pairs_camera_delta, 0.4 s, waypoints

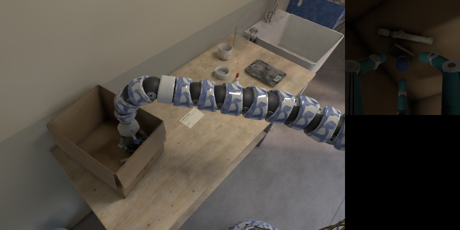R -188 119 1038, -3 64 77, -100 -3 -2, 68, tips 0 -42 146, 36 21 146, -36 21 147. Camera 1871, 1 -63 -78

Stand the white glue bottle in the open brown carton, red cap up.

position x=+12 y=-91 z=-129 rotation rx=-12.5 ry=-7.6 rz=+16.0 grip=+1 thumb thumb_x=+0 thumb_y=+0 thumb_z=+0 index index_x=+1 index_y=+0 index_z=+0 middle middle_x=+0 middle_y=+0 middle_z=+0
